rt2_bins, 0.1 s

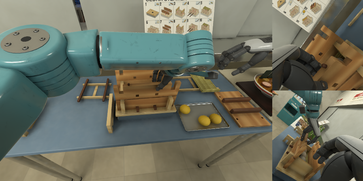R 500 -380 257, 8 40 -91, 17 90 41, 51, tips 15 14 124, 24 79 125, 7 80 126. L 503 -122 195, 5 20 -98, -100 -3 -5, 11, tips 15 -34 124, 24 -60 124, 7 -61 125. Base. Head -5 45. Camera 177 -8 497, 71 -7 -70, -9 -100 0

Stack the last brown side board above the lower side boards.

0 128 128 128 128 128 128 120 128 128 128 128 128 128 128 128 128 128 128 126 128 128 128 255 128 128 128 128 128 128 128 128 128 128 128 128 128 128
